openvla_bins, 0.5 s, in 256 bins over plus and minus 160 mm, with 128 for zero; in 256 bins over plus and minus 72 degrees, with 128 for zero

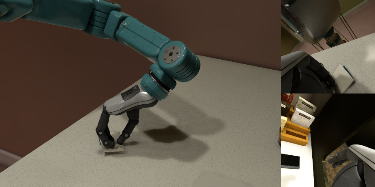R -308 109 355, -3 91 42, 39 40 -83, 96, tips 15 -12 123, 21 106 124, 4 106 125. L -52 102 854, -14 91 40, 96 3 27, 5, tips 16 -39 122, 20 -58 124, 4 -60 124. Camera 470, 3 -91 -42

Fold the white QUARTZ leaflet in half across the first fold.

128 128 128 128 128 128 255 128 128 128 128 128 128 128 128 128 140 109 122 129 131 122 58 128 136 129 129 122 129 128 123 129
